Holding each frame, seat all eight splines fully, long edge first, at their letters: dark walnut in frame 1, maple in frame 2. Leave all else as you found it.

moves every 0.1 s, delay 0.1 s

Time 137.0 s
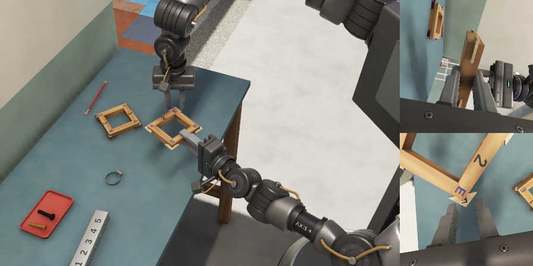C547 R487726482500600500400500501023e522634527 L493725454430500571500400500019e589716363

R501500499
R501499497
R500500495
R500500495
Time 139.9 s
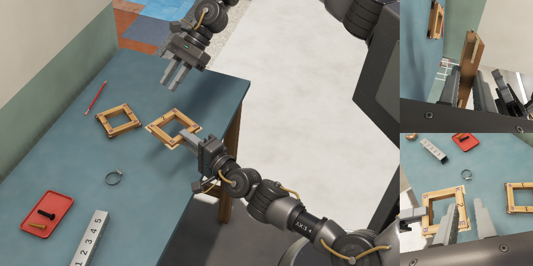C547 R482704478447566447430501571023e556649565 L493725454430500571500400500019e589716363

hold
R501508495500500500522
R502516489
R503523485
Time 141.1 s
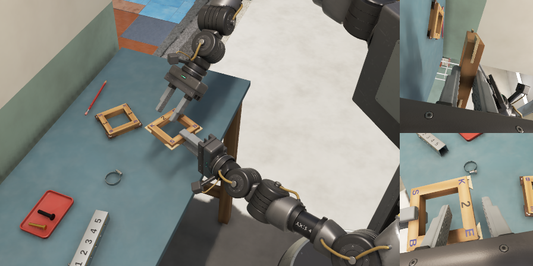C547 R480723468447565447430501571045e544650557 L493725454430500571500400500019e589716363

hold
hold
hold
R500499500500500500460
R500499500500500500460
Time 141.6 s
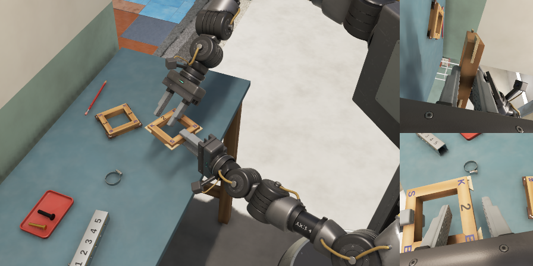C547 R479724467446565447430501571045e542651555 L493725454430500571500400500019e589716363

R500499500500500500460
R501500500500500500470
hold
hold
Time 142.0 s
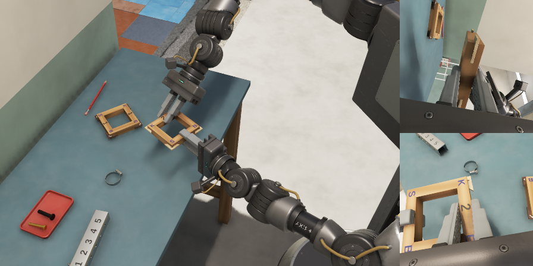C547 R479724467447565447430501571017e542651555 L493725454430500571500400500019e589716363

hold
hold
L500499500500500500527
hold
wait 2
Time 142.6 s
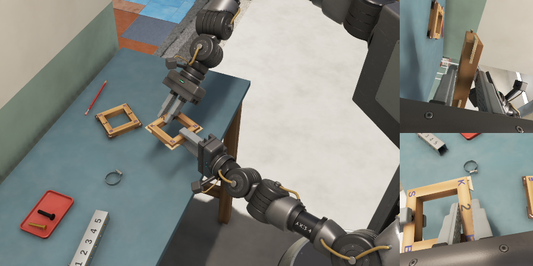C547 R479725467447566447430501571016e543651555 L493724454430500571500400500036e588716362

hold
hold
R498499502
R494499506
R491499510
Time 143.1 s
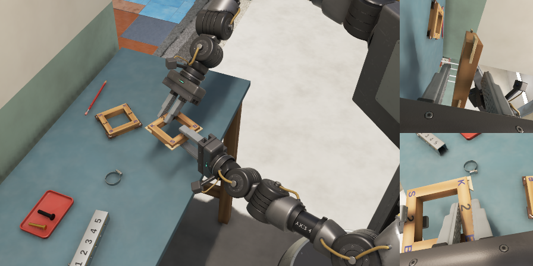C547 R479724467447565447430501571016e543651555 L493724454430500571500400500046e588716363

R489499512
R490500513500501500500
R492500513500502500500
R494501512500503500500
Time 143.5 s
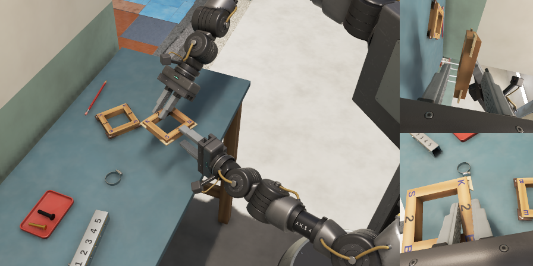C547 R475724472446565447430501572016e544651556 L493725454430500571500400500046e588716363

R495501513500504500500
R497501512500504500500
R499501512500504500500
R500501510500504500500
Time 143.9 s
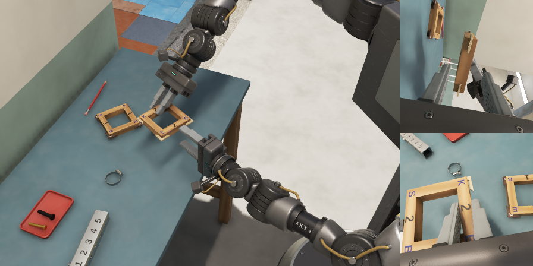C547 R473725477444566449434501575016e546651558 L493725454430500571500400500046e588716363

R501501509500504500500
R501501509500504500500
R502501509500504500500
R502501509500504500500
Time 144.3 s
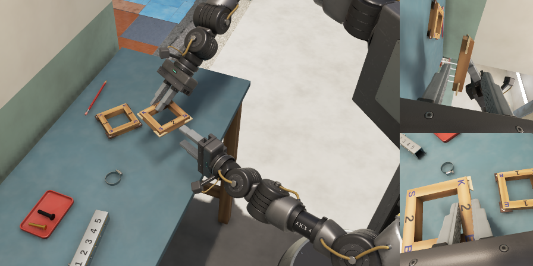C547 R473726481441566453438501578016e548652559 L493725454430500571500400500046e588716363

R502502509500504500500
R501502509500504500500
R501501508500504500500
R501501508500504500500
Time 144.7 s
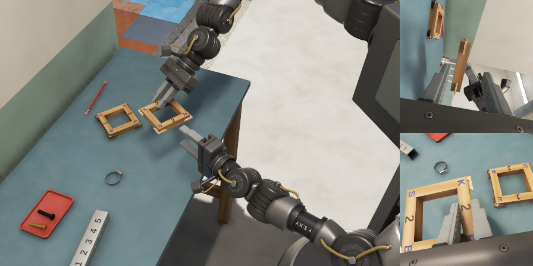C547 R474726484439566456442501582016e550652561 L493725454430500571500400500046e588716363

R502501508500504500500
R502501509500504500500
R502501509500504500500
R501501509500505500500
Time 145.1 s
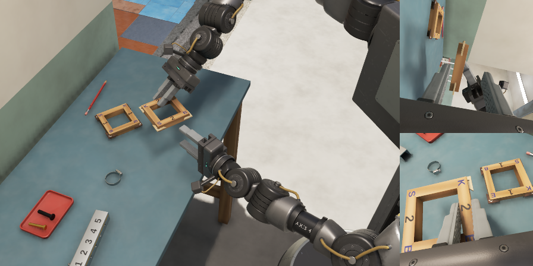C547 R474727488437566459447501585016e552653562 L493725454430500571500400500046e588716363

R502501508500504500500
R502501508500504500500
R502502509500504501500
R502502509500504500500
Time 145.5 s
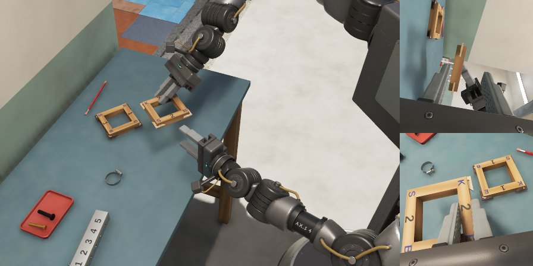C547 R475728491434566463452501587016e553653563 L493725454430500571500400500046e588716363

R502501509500504500500
R501501508500504500500
R501501508500504500500
R502501509500504500500
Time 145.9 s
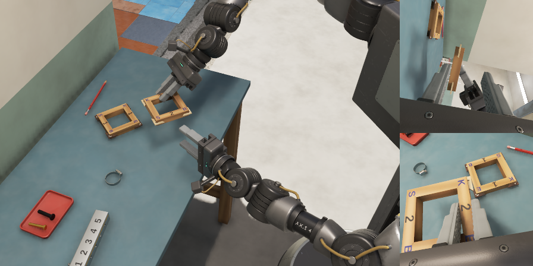C547 R475728495432566467457501590016e555653565 L493725454430500571500400500046e588716363

R502501509500504500500
R502501509500504500500
R502501508500504500500
R502501509500505500500
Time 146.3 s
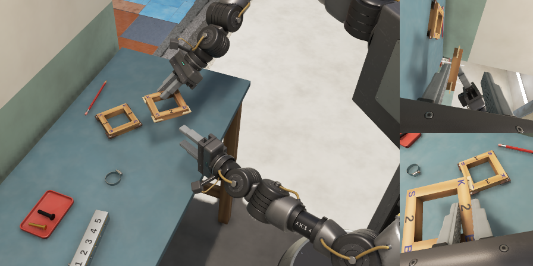C547 R476729498431566470461501592016e557653565 L493724454430500571500400500046e588716363

R502502509500505500500
R502502509500504500500
R501502509500504500500
R501501509500504500500
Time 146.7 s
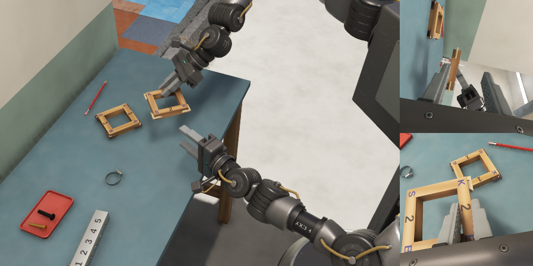C547 R476730502429566475467501594016e558654566 L493725454430500571500400500046e588716363

R502501508500504500500
R502501508500504500500
R502501509500504500500
R502501509500504500500
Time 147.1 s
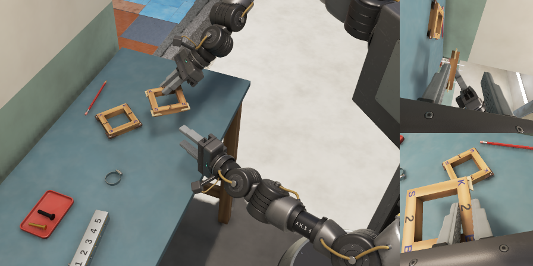C547 R477730505428566479472501596016e560654567 L493725454430500571500400500046e588716363

R502501509500504501500
R502501508500504501500
R502501508500504500500
R502501508499504500500
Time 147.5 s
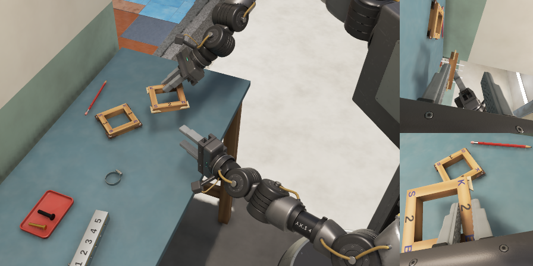C547 R477731509426565483478500597016e561654568 L493725454430500571500400500046e588716363

R502501509500504500500
R502502509500504500500
R502501509500504500500
R502501509500504500500
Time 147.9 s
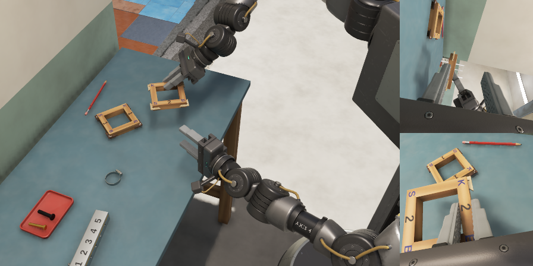C547 R478732512425565487483501599016e562654569 L493725454430500571500400500046e588716363

R502501509500504500500
R501501508500504500500
R501501508500504500500
R502501508500504500500
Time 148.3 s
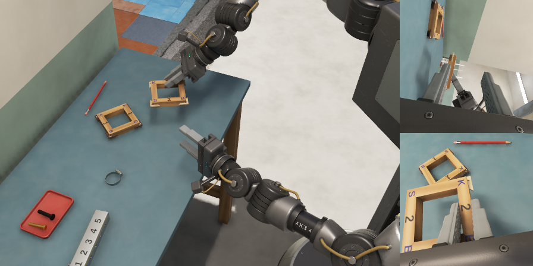C547 R479732516425565491488501599016e564654569 L493724454430500571500400500046e588716363

R502501509500504500500
R502501509500504500500
R502501509500504500500
R502502509500505500500
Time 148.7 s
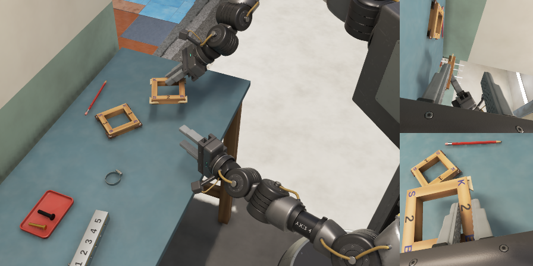C547 R479733520425565495494501600016e565654570 L493724454430500571500400500046e588716363

R502502509500505500500
R502501509500504500500
R502501508500504500500
R502501508500504500500
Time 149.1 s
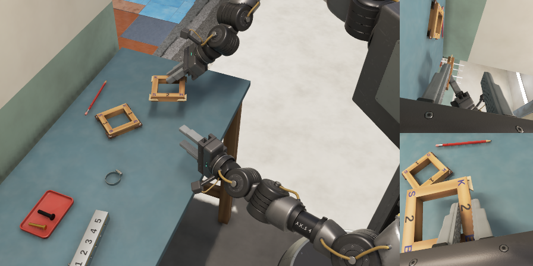C547 R480734523424566499500501600016e565654570 L493725454430500571500400500046e588716363

R502501509500504500500
R502501510500504500500
R503502510500504500500
R503502509500505500500
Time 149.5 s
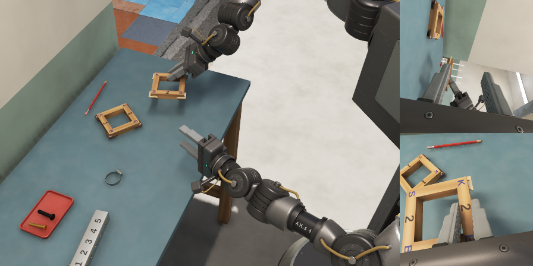C547 R480734527425566503505501600016e566654570 L493725454430500571500400500046e588716363

R502503509500505500500
R502503510500505500500
R502504511500505500500
R503504511500505500500
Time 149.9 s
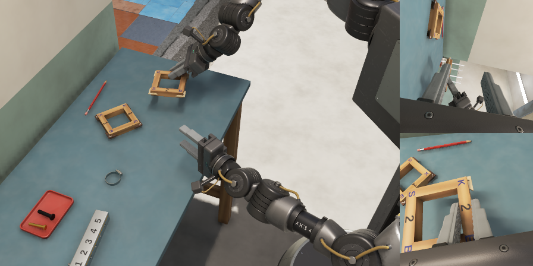C547 R481736531425566508512501599016e567654571 L493725454430500571500400500046e588716363

R503505510500505500500
R503507510500505500500
R502509510500504500500
R502511509500504500500
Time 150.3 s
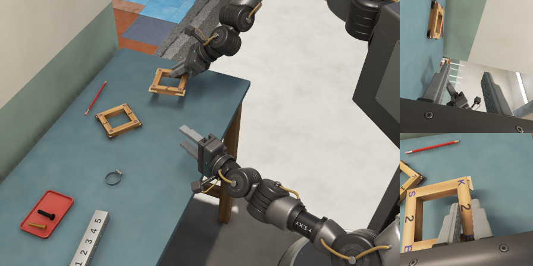C547 R482738535426566513518501598016e567654570 L493724454430500571500400500046e588716363

R502512508500503500500
R502513505500503501500
R501515502
R501513500
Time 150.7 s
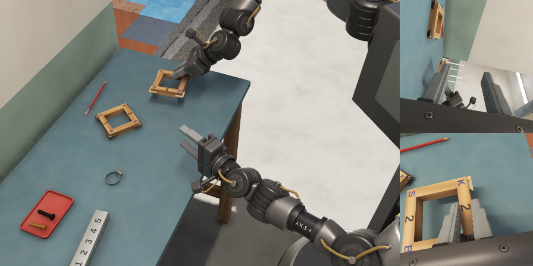C547 R483743538426566517523501597016e565655570 L493724454430500571500400500046e588716363

R500507500
hold
hold
hold
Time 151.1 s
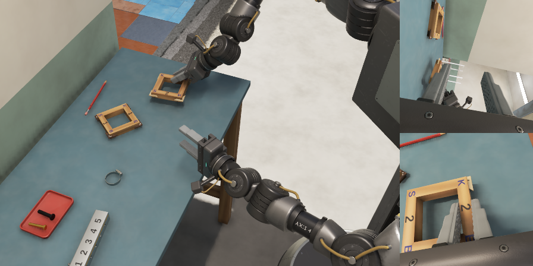C547 R483746538426565517523501597016e562656568 L493725454430500571500400500046e588716363

hold
hold
R500499499
hold
hold
R500499500
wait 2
R500506500
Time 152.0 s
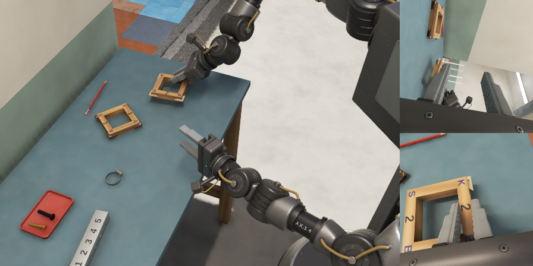C547 R483746538426565517523501597016e562656568 L493725454430500571500400500046e588716363

R501512500
R501515499
R500512499
R500509500
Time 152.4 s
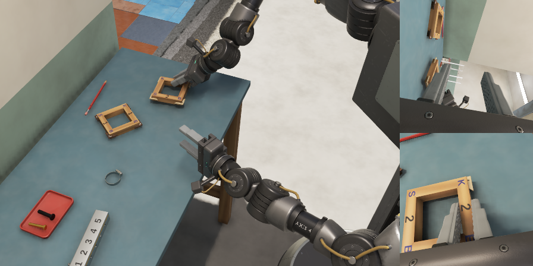C547 R483750538426565517523501597016e560657567 L493725454430500571500400500046e588716363

R501507500
hold
hold
hold
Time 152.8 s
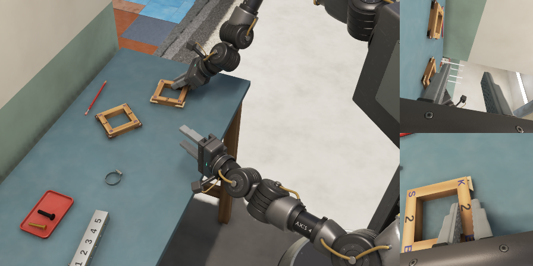C547 R483753538426565517524501597016e557658566 L493724454430500571500400500046e588716363

R500500500500500500529
hold
hold
hold
hold
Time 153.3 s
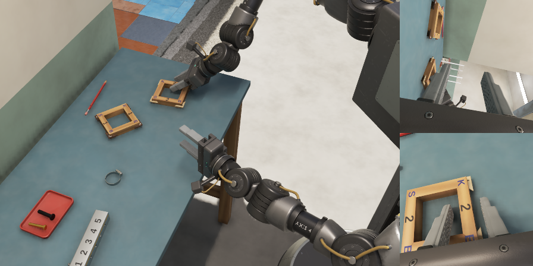C547 R483753538426565517523501597045e557658566 L493725454430500571500400500046e588716363

hold
R504492499
R508484498
R514473496
R518466496500500500534
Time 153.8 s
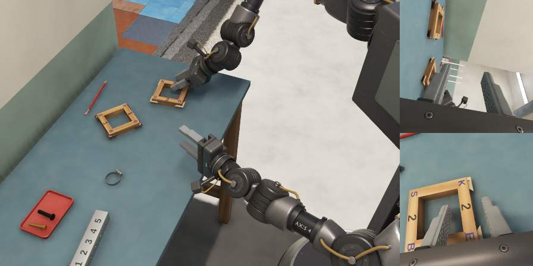C547 R484750538426565517524501597045e560657567 L493725454430500571500400500046e588716363

R521458495
R523454494e536487515
R523454494
R521458495
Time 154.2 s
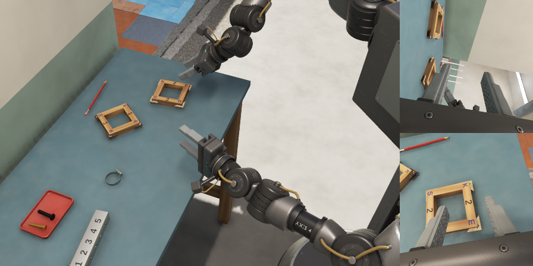C547 R492735536426565517524501597061e573652573 L493724454430500571500400500046e588716363

R516467496
R511477497
R506489499
hold
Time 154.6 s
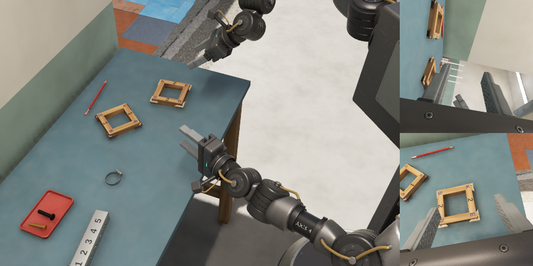C547 R499721534426565517523501597079e582649576 L493724454430500571500400500046e588716363

hold
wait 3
R500500499
hold
R500500499
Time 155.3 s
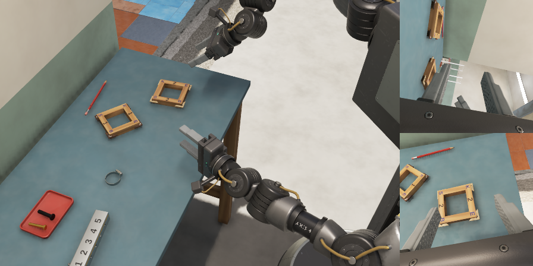C547 R499721534426565517524501597079e582649576 L493724454430500571500400500046e588716363

hold
hold
hold
hold
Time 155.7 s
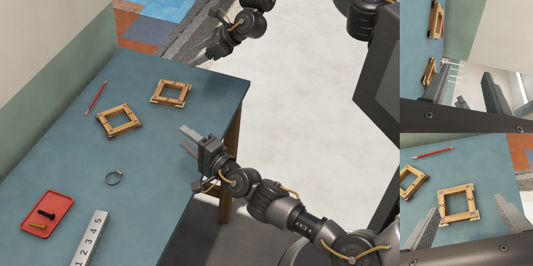C547 R499721534426565517524501597079e582649576 L493724454430500571500400500046e588716363

hold
hold
hold
hold
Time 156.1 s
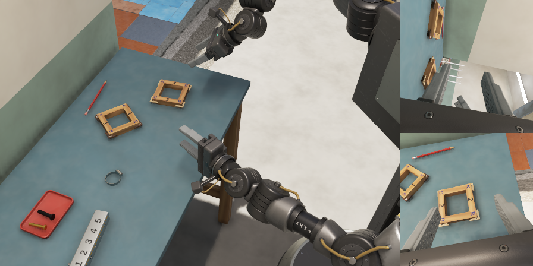C547 R499721534426565517524501597079e582649576 L493725454430500571500400500046e588716363

done
